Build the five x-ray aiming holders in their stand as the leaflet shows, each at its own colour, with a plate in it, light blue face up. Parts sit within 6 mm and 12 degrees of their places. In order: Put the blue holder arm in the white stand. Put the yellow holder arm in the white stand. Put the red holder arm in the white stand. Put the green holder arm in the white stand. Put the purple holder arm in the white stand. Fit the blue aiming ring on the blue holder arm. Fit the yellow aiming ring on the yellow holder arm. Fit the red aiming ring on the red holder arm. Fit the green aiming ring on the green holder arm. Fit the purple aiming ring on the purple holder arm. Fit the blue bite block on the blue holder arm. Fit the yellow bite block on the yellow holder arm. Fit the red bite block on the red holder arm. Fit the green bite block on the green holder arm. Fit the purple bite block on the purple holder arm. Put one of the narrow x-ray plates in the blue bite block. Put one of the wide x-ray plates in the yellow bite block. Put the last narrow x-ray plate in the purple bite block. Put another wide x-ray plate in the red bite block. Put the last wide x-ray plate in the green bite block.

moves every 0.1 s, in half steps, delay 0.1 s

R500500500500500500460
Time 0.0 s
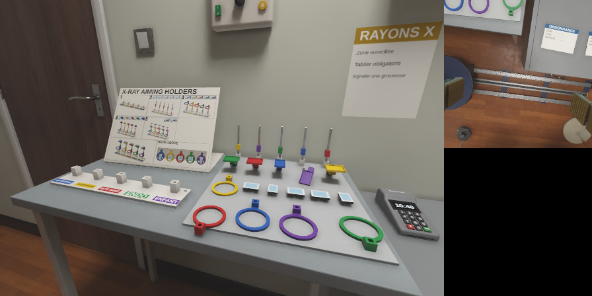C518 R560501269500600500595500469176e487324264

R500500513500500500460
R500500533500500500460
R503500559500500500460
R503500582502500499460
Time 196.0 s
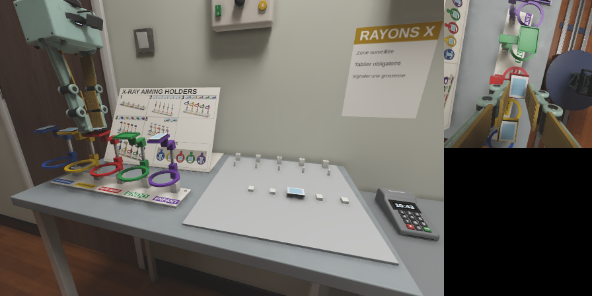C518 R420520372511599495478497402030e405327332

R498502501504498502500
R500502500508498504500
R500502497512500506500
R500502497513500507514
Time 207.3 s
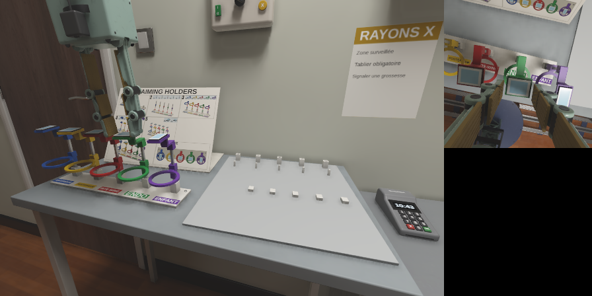C518 R443521363506600505598495479054e424325324

R500500500500500500503
hold
R500502503
R502506509499502498500
R501508512499502498485
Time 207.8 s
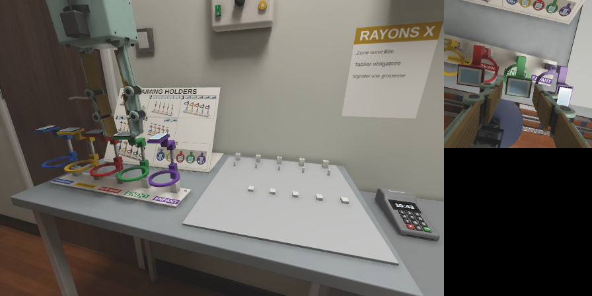C518 R443521363506600505598495479057e424326325

hold
R501500502
hold
hold
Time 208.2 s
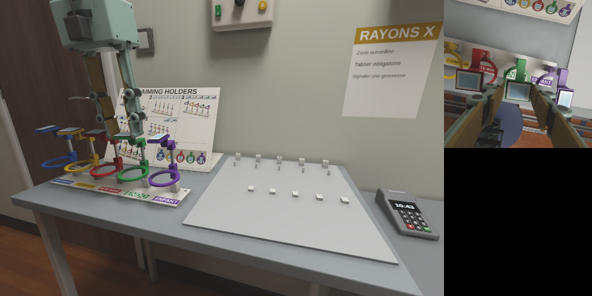C518 R443522365506600504597495478046e424326326

hold
R500500500502498499495
R500500500500496497500
R498500501502496496500
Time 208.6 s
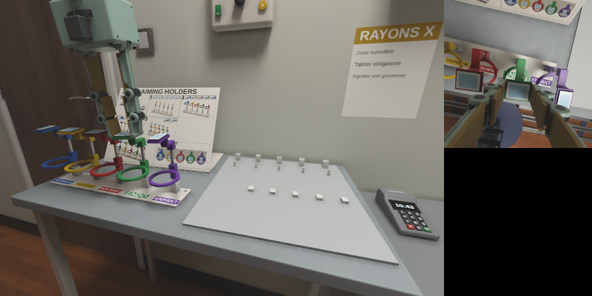C518 R443522364507600504598494480046e423326326

R500500503500498497500
R501500502500498500511
hold
R500500500502500499500
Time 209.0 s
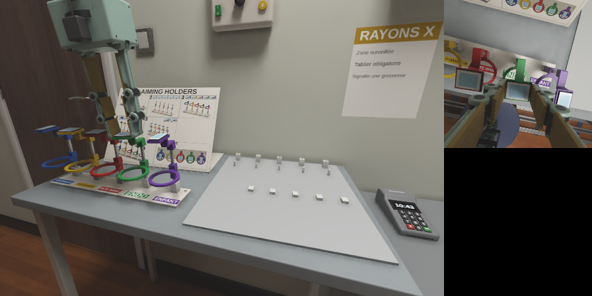C518 R443522365508600504598493481054e423326326

hold
hold
hold
hold
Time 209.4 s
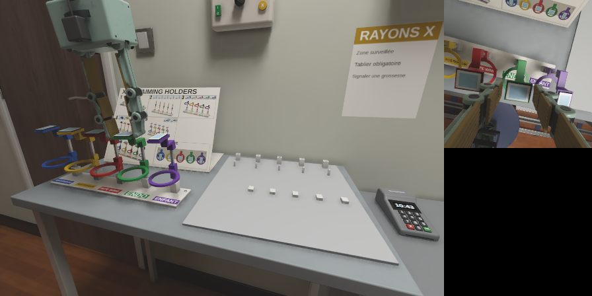C518 R443522365509600505598492481057e423326326

R502484499498500504500
R500466500496500508540
R490448503496500508540
R478434507496500508540
